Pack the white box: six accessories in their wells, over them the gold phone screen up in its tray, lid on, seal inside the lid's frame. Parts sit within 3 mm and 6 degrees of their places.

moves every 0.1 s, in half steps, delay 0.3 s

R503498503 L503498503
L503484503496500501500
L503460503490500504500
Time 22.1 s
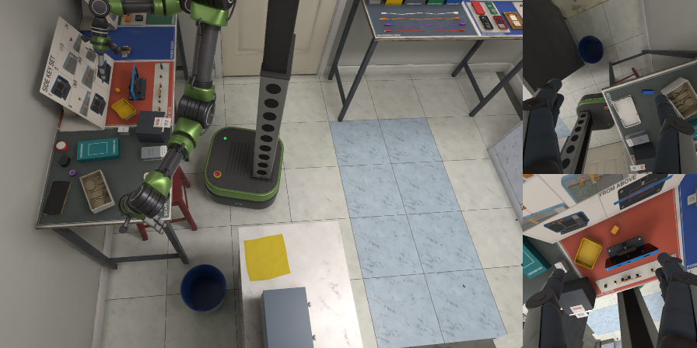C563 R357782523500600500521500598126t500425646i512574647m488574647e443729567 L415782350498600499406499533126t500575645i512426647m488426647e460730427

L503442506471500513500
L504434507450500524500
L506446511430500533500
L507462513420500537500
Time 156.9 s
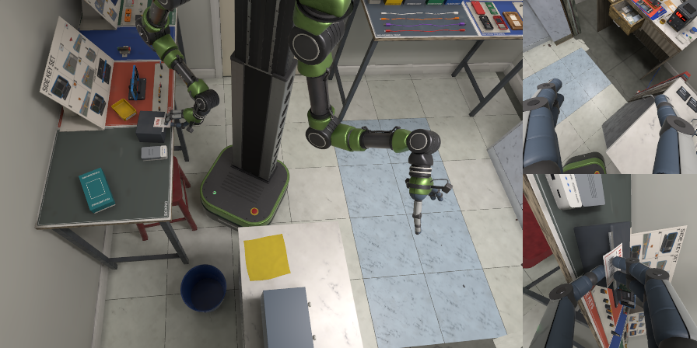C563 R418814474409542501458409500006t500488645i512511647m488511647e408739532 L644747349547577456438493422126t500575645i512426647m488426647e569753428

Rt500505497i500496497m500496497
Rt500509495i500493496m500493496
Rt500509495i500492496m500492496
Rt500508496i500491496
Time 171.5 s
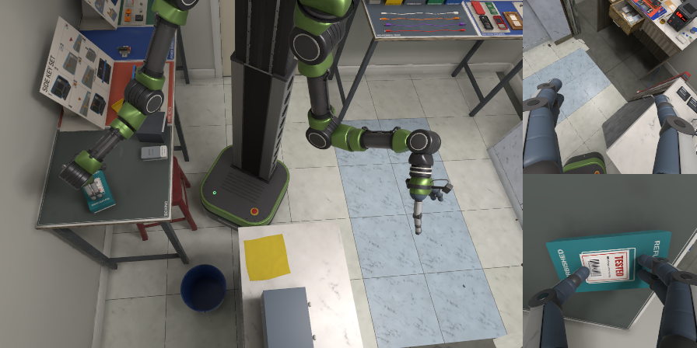C563 R352819398499600501547501412068t500464646i512549646m488549646e412740448 L644747349547577456438493422126t500575645i512426647m488426647e569753427

hold
hold
hold
hold
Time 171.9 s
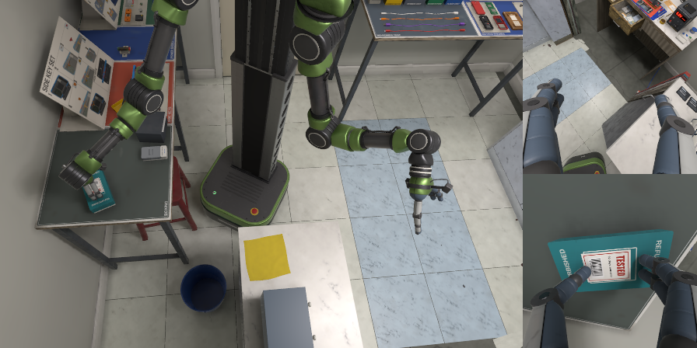C563 R352819398499600501547501412067t500464646i512548646m488548646e412740447 L644747349547577456438493422126t500575645i512426647m488426647e569753427

R504514499
R503516497
R503518497
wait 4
Rt500518498
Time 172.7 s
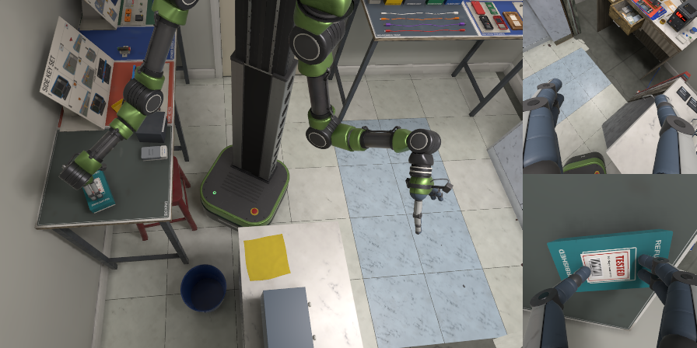C563 R353819398499600501547501412067t500463646i512547646m488547646e411739447 L644747349546577456438493422126t500575645i512426647m488426647e569753428

Rt500519498
hold
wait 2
R506520500
hold
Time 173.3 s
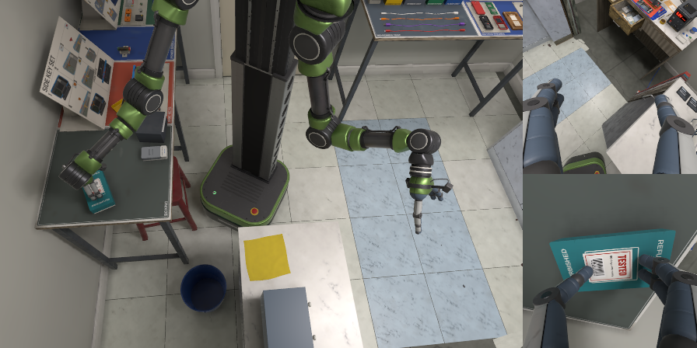C563 R352819398499600501547501412063t500468646i512548646m488548646e411739447 L644747349546577456438493422126t500575645i512426647m488426647e569753428

hold
hold
Rt500499500i500510500m500510500
Rt500499500i500509501m500509501
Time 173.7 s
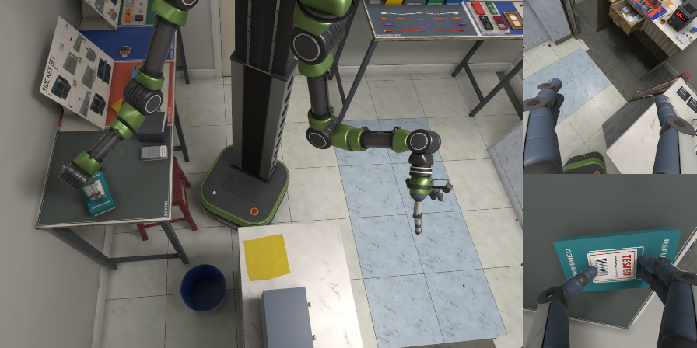C563 R352819397499600500547501412058t500474646i512549646m488548646e411739447 L644747349547577456438493422126t500575645i512426647m488426647e569753428

Ri500517498m500517498
R506518503t500500501i500524495m500524495
Rt500500501i500524494m500524494
Rt500500501i500516496m500515496
Ri500507500m500506500
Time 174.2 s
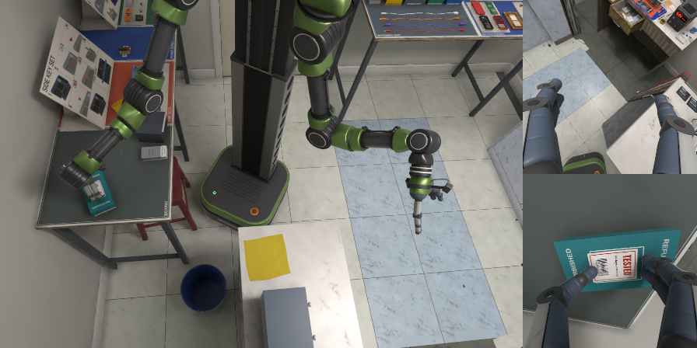C563 R352819397499600499547500412063t500474645i512554646m488554647e411739447 L644747349547577456438493422126t500575645i512426647m488426647e569753428

Ri500503501m500503501
Ri500503501m500502501
Ri500505499m500504500
Ri500506498m500506499
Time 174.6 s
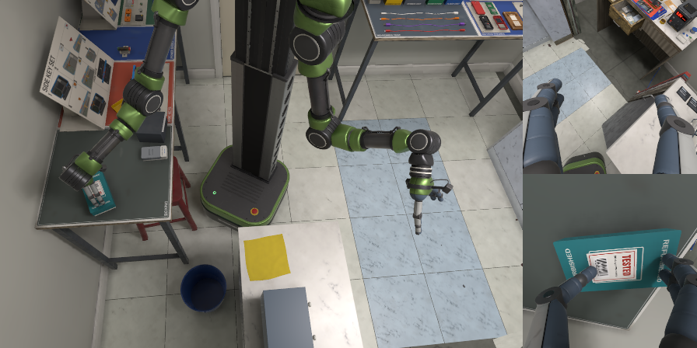C563 R352819397499600501547502412088t500473645i512578641m488577642e411739447 L644747349547577456438493422126t500575645i512426647m488426647e569753428

Ri500507497m500506498
Rm500506498
hold
Ri500494504m500495503
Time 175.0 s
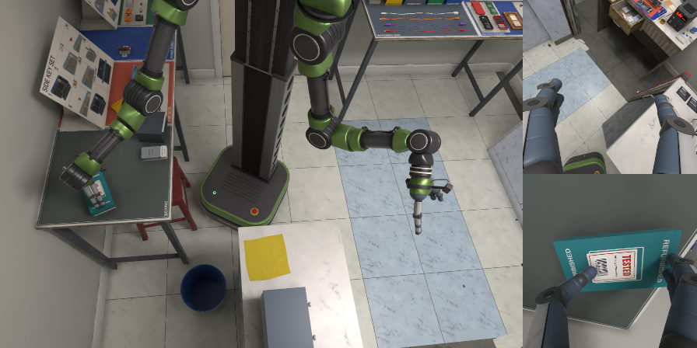C563 R352819397498600501547502412094t500473645i512585641m488584641e411739446 L644747349547577456438493422126t500575645i512426647m488426647e569753428

hold
hold
hold
hold
hold
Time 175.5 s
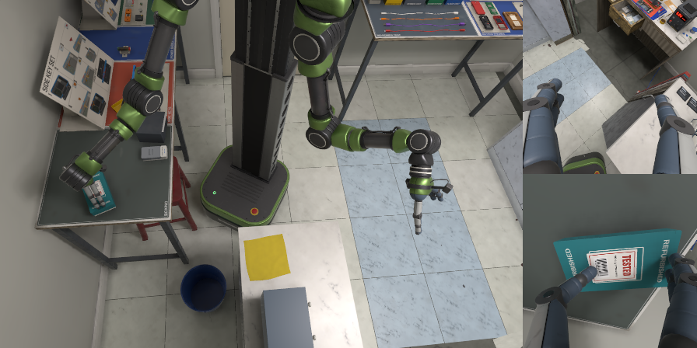C563 R352819397498600501547502412092t500473645i512583643m488582643e411739446 L644747349547577456438493422126t500575645i512426647m488426647e569753428

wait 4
R504518504501500499500
R504518504504500501500
R504520504510500504500
R506520503510500504500
R504520504509500503500i500498501
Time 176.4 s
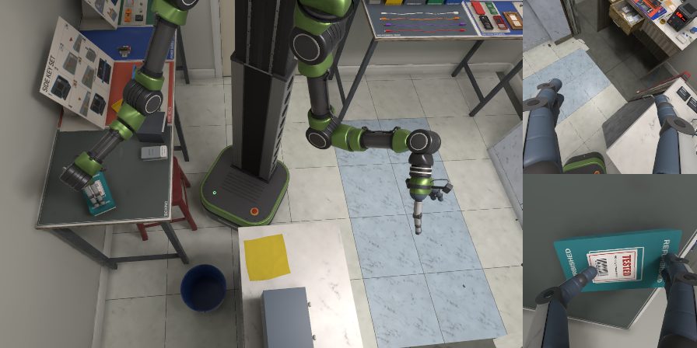C563 R352819397498600502547503412090t500473645i512581644m488580644e411739446 L644747349547577456438493422126t500575645i512426647m488426647e569753428

Ri500497501m500498501
Ri500495502m500497502
Ri500494503
Ri500493504m500495503
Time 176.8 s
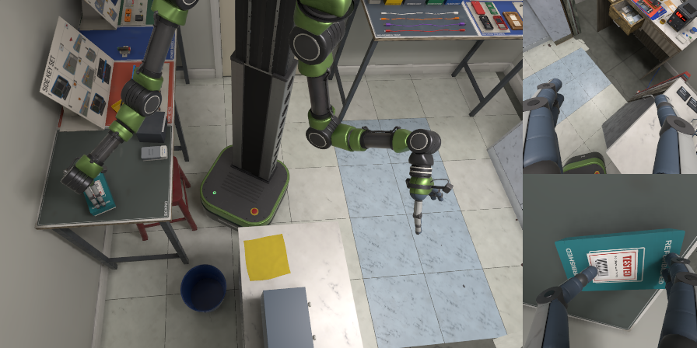C563 R352819397496600505547506412091t500473645i512582643m488581643e411737444 L644747349546577456438493422126t500575645i512426647m488426647e569753428

Ri500492504m500495503
Rt500509500i500494502m500494502
Rt500513500i500492503m500492503
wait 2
R504522504
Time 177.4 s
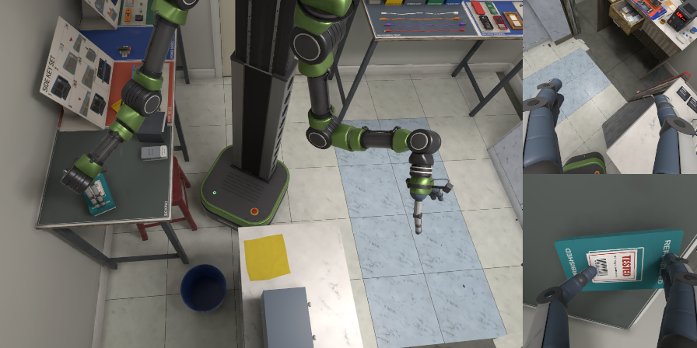C563 R352819397496600505547506412090t500474646i512581643m488581644e411737444 L644747349546577456438493422126t500575645i512426647m488426647e569753428

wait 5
Rt500520496i500489503m500490503
Rt500521496i500489504
hold
hold
Ri500490504m500491503
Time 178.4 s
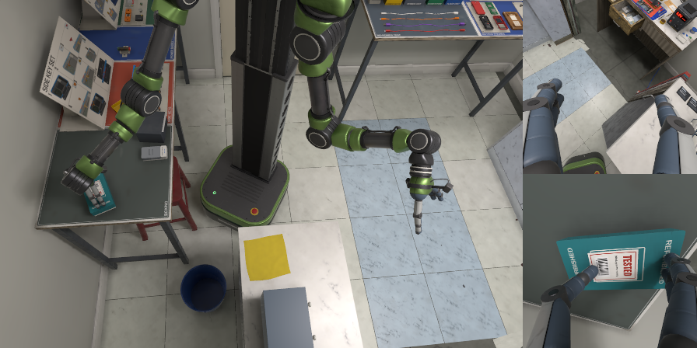C563 R352819397496600507547508412089t500475648i512581643m488581643e411737443 L644747349546577456438493422126t500575645i512426647m488426647e569753428

hold
hold
hold
hold
R504518501t500508497i500484503m500484503
